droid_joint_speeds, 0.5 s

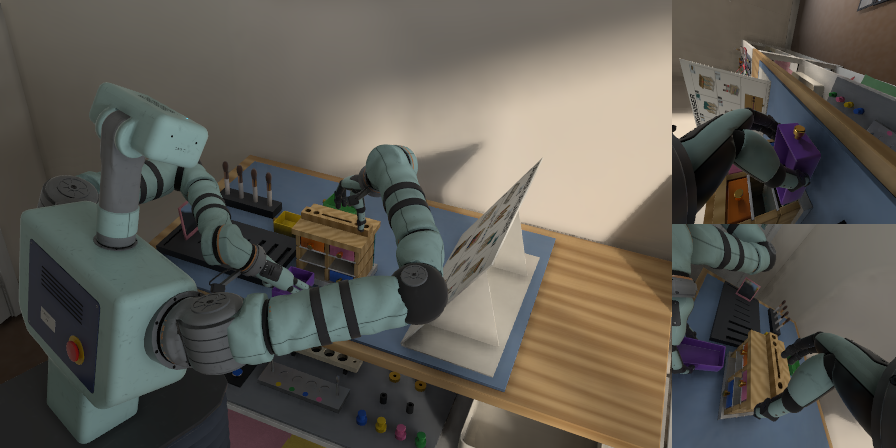R joints 103 69 -66 99 137 -70 -3, 540 -99 1011, 2 9 -100, 26 96 9, 68, tips 13 -1 104, 18 79 105, 3 80 105. L joints 89 34 -79 131 59 -103 70, 429 -33 836, 52 22 -83, -38 92 0, 53, tips 13 -6 105, 18 -72 105, 4 -72 105. Torso joints 146. Base. Camera -301 -885 1799, 58 57 -58, 71 -70 2

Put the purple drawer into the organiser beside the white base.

[0.00, 0.00, 0.00, 0.00, 0.00, 0.00, 0.00, 0.16, 0.000, 0.000, 0.000, 0.000, 0.000, 0.000, 0.000, 0.000, 0.000, -0.02, 0.07, 0.00, -0.03, -0.11, 0.26, -0.26, 0.53, 0.000, 0.000, 0.000, 0.000, 0.000, 0.000, 0.000, 0.000, 0.000, 0.000, 0.000, 0.000, 0.000]
